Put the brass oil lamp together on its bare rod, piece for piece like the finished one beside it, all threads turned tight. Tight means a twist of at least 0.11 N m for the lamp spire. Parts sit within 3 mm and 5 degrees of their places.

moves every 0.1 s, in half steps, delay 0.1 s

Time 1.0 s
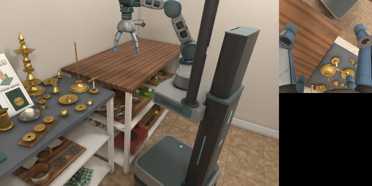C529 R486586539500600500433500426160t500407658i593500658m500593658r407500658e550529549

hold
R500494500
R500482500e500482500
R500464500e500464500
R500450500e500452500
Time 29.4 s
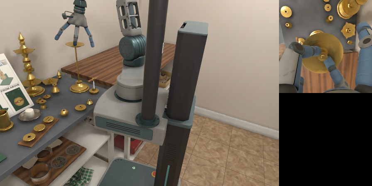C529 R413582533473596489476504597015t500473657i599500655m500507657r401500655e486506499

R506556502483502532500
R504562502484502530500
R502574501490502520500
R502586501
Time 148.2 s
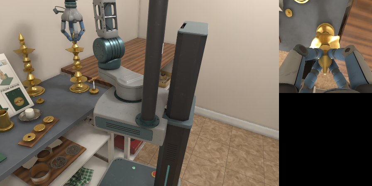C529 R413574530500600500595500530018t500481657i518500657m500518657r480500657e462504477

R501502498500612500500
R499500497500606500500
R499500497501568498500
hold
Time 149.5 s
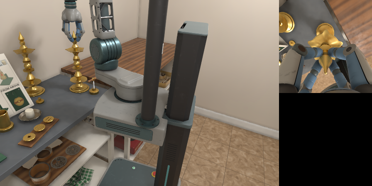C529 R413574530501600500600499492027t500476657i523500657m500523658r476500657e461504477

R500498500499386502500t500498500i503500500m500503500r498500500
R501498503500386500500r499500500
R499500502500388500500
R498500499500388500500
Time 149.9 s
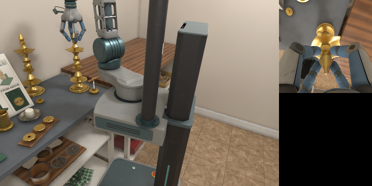C529 R413574530500600500572500569034t500473657i527500657m500527658r474500657e464504479

R500500500500388500500
R502500501498386499500
R500500500498386499500e517500522
R500500500500386500500
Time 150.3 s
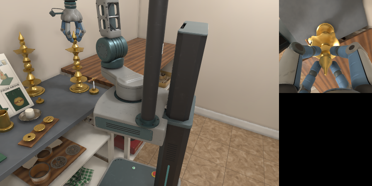C529 R413574530500600500498500600034t500473657i527500657m500527658r473500657e467504483

R502500501500388500500
R500500500498388499500
R498500499498388499500
R500500500499386502500
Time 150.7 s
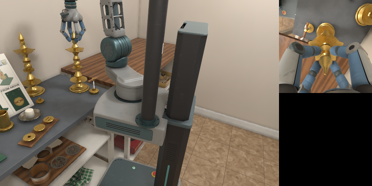C529 R413574530501600500424500566034t500473657i527500657m500527658r473500657e470504486

R500500500500386500500
R500500500500388500500
R500500500500388500500
R502500501500388500500
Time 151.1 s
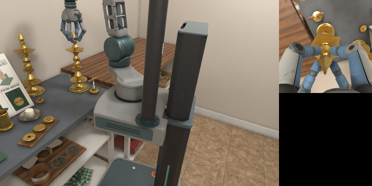C529 R413574530500600500401500488034t500473657i527500657m500527658r473500657e472504488

R500500500500386500500
R498500499500386500500
R500500500500388500500
R502500501500388500500
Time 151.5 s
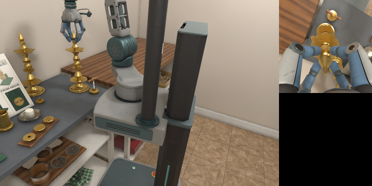C529 R413574530500600500443500418034t500473657i527500657m500527658r473500657e473505490

R500500500500386500500
R500500500500386500500
R500500500500388500500
R500500500500396500500
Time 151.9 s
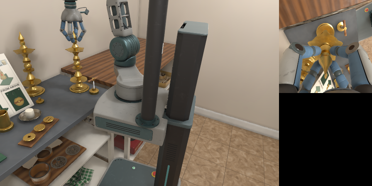C529 R413574530500600500522500402034t500473657i527500657m500527658r473500657e474505492

R500500500500432500500
hold
hold
hold
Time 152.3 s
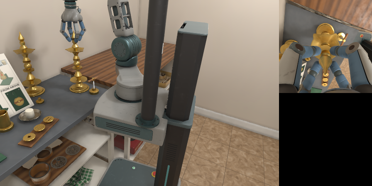C529 R413574530501600500559500419034t500473657i527500657m500527658r473500657e474505492

Rt500504500i495500500m500495500r504500500
R500500500499502502500
Rt500504500i495500500m500495500r504500500
R500498500500510500500t500504500i495500500m500495500r504500500
R500498500500548500500t500504500i495500500m500495500r504500500e501502503
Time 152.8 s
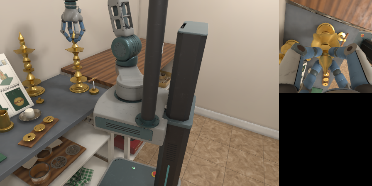C529 R413574530500600500557500418025t500477657i522500658m500522658r477500657e474505492

R498500499500590500500t500504500i495500500m500495500r504500500
R500502500500610500500t500499500i500500499m500499499r505500500
R500502500500612500500t500503498i495500497m500494497r504500498
R500502500500614500500t500508496i487500494m500487494r510500495
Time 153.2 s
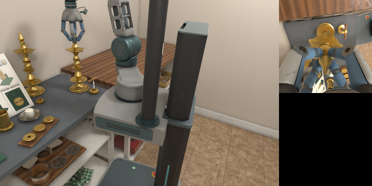C529 R413574530500600500497500400022t500479658i521500658m500520658r480500658e474505491

R500502500500614500500t500512494i480500490m500481490r516500491
R500500500499614497500t500512495m500481490r517500491
R500500500498614499500
R500500500500612500500e496498494
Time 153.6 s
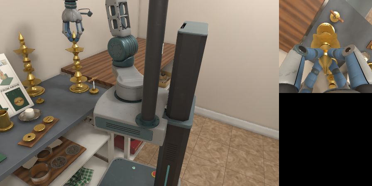C529 R413574530500600500424500436019t500481657i519500657m500519657r481500657e472504489

R500500500500612500500
R500502500500614500500
R501502498500614500500
R501500498500612500500
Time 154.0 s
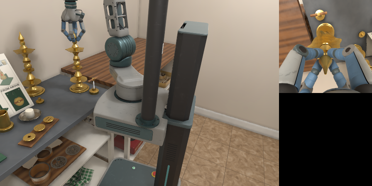C529 R413574530500600500401500514019t500481657i519500657m500519657r481500657e471504487

R500502500498612499500
R500502500498614499500
R501500498500614500500
R501500498501614498500e492498488
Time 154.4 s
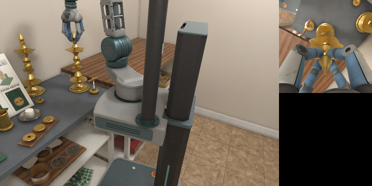C529 R413574530500600500443500582019t500481657i519500657m500519657r481500657e469504484

R499502497500612500500
R500502500500612500500
R498500499500614500500
R498502499500614500500
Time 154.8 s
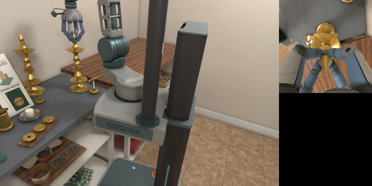C529 R413574530500600500523500597019t500481657i519500657m500519657r481500657e466503481

R498502499500612500500
R498500499500612500500
R498502499500614500500e490500487
R498502499501614498500
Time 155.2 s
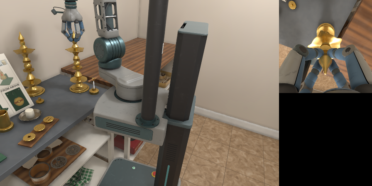C529 R413574530500600499588500548019t500481657i519500657m500519657r481500657e463503478

R498502499501612498500
R498502499500612500500
R498502499502606501500
R498502499500568500500
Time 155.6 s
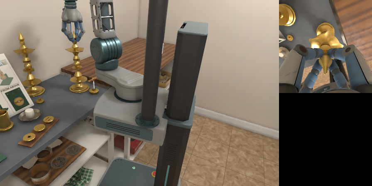C529 R413575530500600500595500468019t500481657i519500657m500519657r481500657e460503475

hold
hold
hold
Rt500506498i491500496m500491496r509500496
R500502500500490500500t500500499i499500500m500501500r499500500
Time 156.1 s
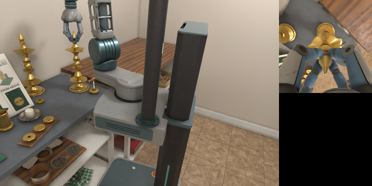C529 R413575530500600500586500449019t500481657i519500657m500519657r481500657e459503475

R498502499500452500500t500498500i502500500m500502500r498500500
R498502499500412500500t500496500i504500500m500504500r496500500
R500502500500390500500t500494500i506500499m500506500r494500500e519500516
R499500502500384500500i505500499m500506500
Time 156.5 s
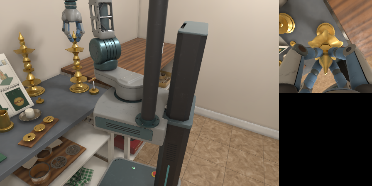C529 R413575530500600500599500490025t500477657i523500658m500522658r478500657e461503477

R501498503500386500500t500497500m500504500
R500498500499386502500i501500500
R498500499499386502500
R500500500500388500500
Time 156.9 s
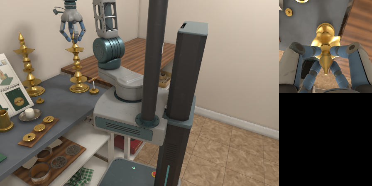C529 R413575530500600500574500568034t500473657i527500657m500527658r474500657e464503480

R499500502500388500500
R500500500500386500500
R502500501500386500500e518502520
R500500500500388500500
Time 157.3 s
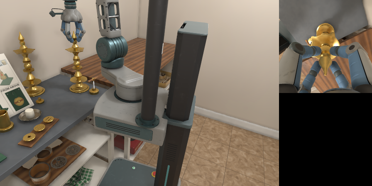C529 R413575530500600500499500600034t500473657i527500657m500527658r474500657e468504483

R500500500498388499500
R500500500498386499500
R500500500500386500500
R502500501500388500500
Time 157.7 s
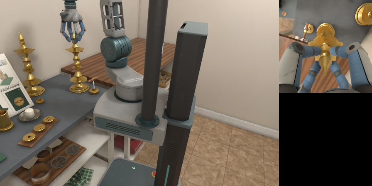C529 R413575530500600500425500566034t500473657i527500657m500527658r474500657e470504486

R500500500500388500500
R498500499500388500500
R500500500500386500500
R500500500500386500500
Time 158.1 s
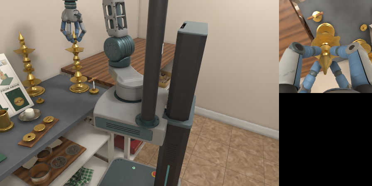C529 R413575530500600500401500490034t500473657i527500657m500527658r474500657e472504488

R500500500500388500500
R500500500500388500500
R500500500500386500500
R500500500500386500500
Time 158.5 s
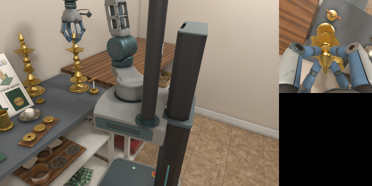C529 R413575530500600500441500419034t500473657i527500657m500527658r474500657e473505490

R500500500500388500500
R500500500500388500500
R500500500500386500500
R500500500500394500500
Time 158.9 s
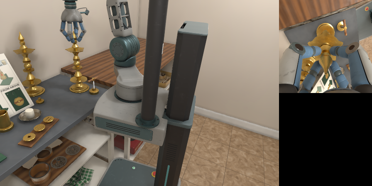C529 R413575530500600500520500402034t500473657i527500657m500527658r474500657e474505492

R500500500500434500500
R500500500500476500500
hold
hold
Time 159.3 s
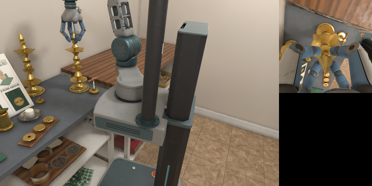C529 R413575530500600500557500418034t500473657i527500657m500527658r474500657e474506492

Rt500504500i496500500m500495499r504500500
R500500500500502500500m500495499
Rt500504500i496500500m500495500r504500500
R500500500500510500500t500504500i496500500m500496500r504500500
R500500500500548500500t500504500i496500500m500496500r504500500e503500503
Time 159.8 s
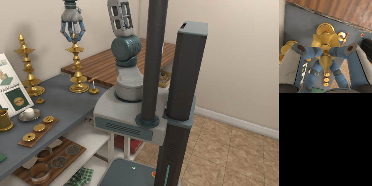C529 R413575530500600500556500417026t500477657i523500657m500523657r477500657e474506492

R500500500500590500500t500504500i496500500m500498500r504500500
R500500500500610500500t500499500i501500500m500501500r505500500
R500500500500614500500t500502499i496500498m500495498r504500498
R501500498500614500500t500507496i489500494m500488494r510500494
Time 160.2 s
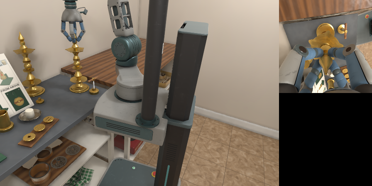C529 R413575530500600500495500400024t500479658i522500658m500522658r481500658e474505492

R503500499500612500500t500512494i481500491m500482491r515500491
R501500498500612500500t500512494i481500491m500483491r517500491
R501500498500614500500r516500492
R501500498500614500500i483500492
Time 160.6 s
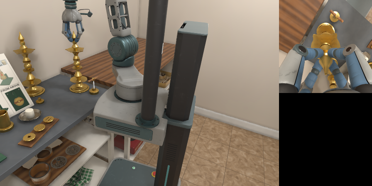C529 R413575530500600500430500429020t500480656i520500657m500519657r482500657e473504490

R499500497500614500500e493500495
R499500497498612499500i483500491
R498500499500612500500
R499500497500614500500
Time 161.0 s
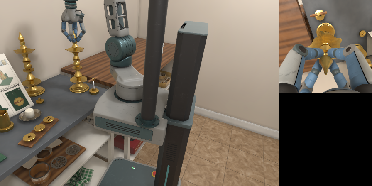C529 R413575530500600500401500515019t500481656i520500657m500519656r482500657e471504487

R499500497500614500500
R498500499500612500500
R498500499500612500500
R498500499500614500500
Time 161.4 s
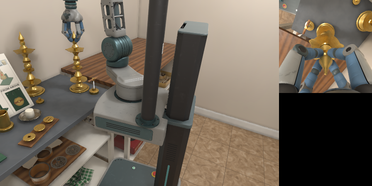C529 R413575530500600500445500583019t500481656i520500657m500519656r482500657e469504484

R498500499500614500500
R498500499500612500500
R498500499500612500500e491500490
R498500499500614500500
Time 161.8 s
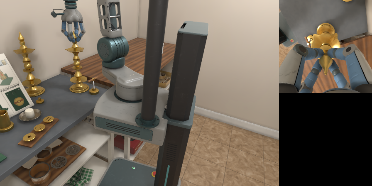C529 R413575530500600500525500597019t500481656i520500657m500519656r482500657e466504482

R497500501500614500500
R497500501502614501500
R497500501502612501500
R497500501500612500500
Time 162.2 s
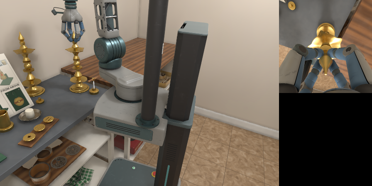C529 R413575530500600500589500546019t500481656i520500657m500519656r482500657e463504478

R497500501500614500500
R497500501500614500500
R499500502500606500500e490500492
R499500502501566498500
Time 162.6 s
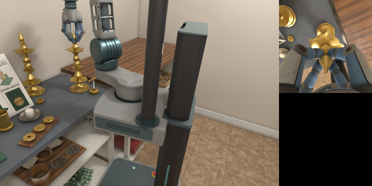C529 R413575530500600499594500466019t500481656i520500657m500519656r482500657e460504475

R500500500501524498500
Ri483499491m500484492r516499491
hold
Rt500508497i487499494m500488495r512499494
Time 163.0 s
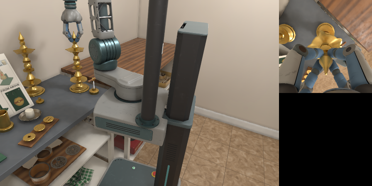C529 R413575530500600500586499448019t500481656i520500657m500519656r482500656e459504475

Rt500503499i495500498m500496498r504500498
R500500500500492500500t500499500i501500500m500501500r499500500
R499500502500454500500t500497500i503500500m500503500r497500500
R499500502499412502500t500496500i504500500m500504500r496500500
R501500503499392502500
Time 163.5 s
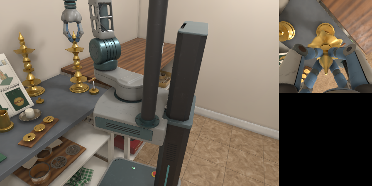C529 R413575530501600500595500469025t500478657i522500657m500522657r480500657e460504476

R502500501500388500500
R501500498500386500500
R500500500500386500500t500499500i501500500m500501500r497500500
R502500501500388500500t500498500i501500500m500501500e520500519
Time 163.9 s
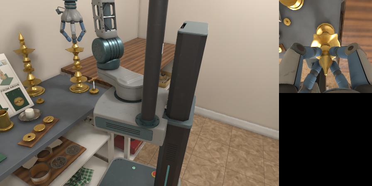C529 R413575530500600500587500549029t500476657i525500657m500524657r477500657e463504479

R500500500500388500500i501500500m500502500
R500500500499386502500i501500500
R500500500499386502500r499500500
R500500500500386500500
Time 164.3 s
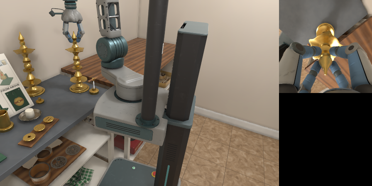C529 R413575530500600500522500598033t500474657i526500657m500526657r474500657e467504482

R500498500500388500500
R500500500500388500500
R502500501500388500500
R500500500501386498500
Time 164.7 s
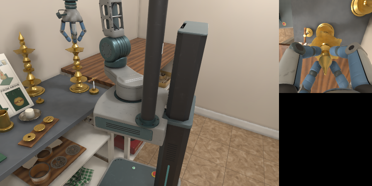C529 R413575530499600500442499582033t500474657i526500657m500526657r474500657e470504485

R500500500501386498500
R498500499500388500500
R500500500500388500500
R500500500500386500500e512504518
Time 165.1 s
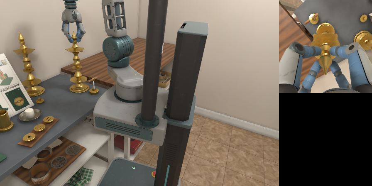C529 R413575530500600500401500512033t500474657i526500657m500526657r474500657e471504487

R500500500500386500500
R502500501500388500500
R500500500500388500500
R498500499500386500500
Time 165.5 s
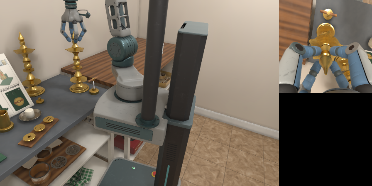C529 R413575530500600500424500435033t500474657i526500657m500527657r474500657e473505490

R500500500500386500500
R502500501500388500500
R500500500500388500500
R500500500500386500500
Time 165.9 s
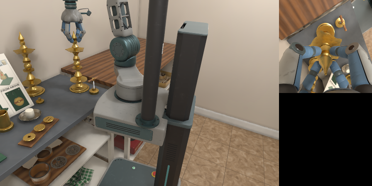C529 R413575530500600500498500400033t500474657i526500657m500527657r474500657e474505492

R500500500502394501500
R500498500502434501500
R500498500500476500500
hold
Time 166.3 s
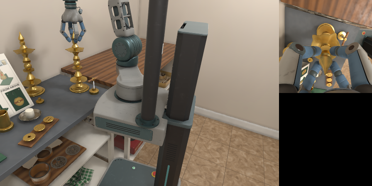C529 R413575530500600500555500417033t500474657i526500657m500527657r474500657e475506493

hold
Rt500504500i495500500m500496500r504500500
R500500500500502500500
Ri495500500m500496500
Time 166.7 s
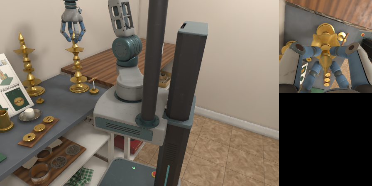C529 R413575530500600500556500417030t500476657i524500657m500525657r475500657e475506493

R500500500500510500500t500504500i495500500m500496500r504500500
R500500500500548500500i495500500m500496500
R500500500500590500500t500504501i499500500m500496501r504500501
R500502500500610500500t500499500i498500499m500499500r500500501
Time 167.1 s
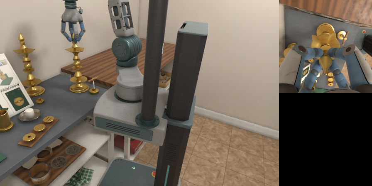C529 R413575530500600500534500406023t500480657i520500658m500522658r479500657e474505492

R498502499500614500500t500504498i491500496m500492496r507500497
R500502500500614500500t500509495i484500492m500486492r513500493e497498497
R500502500500612500500t500512494i480500490m500482490r517500490
R500500500500612500500i481500490m500483491r516500491
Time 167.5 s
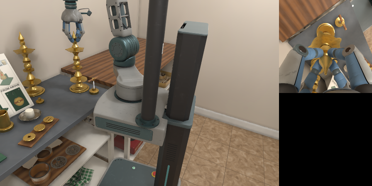C529 R413575530500600500453500412020t500481657i519500657m500520657r481500657e474505491

R498500499500614500500t500510495
R498500499500614500500
R498500499500614500500
R497500501500612500500
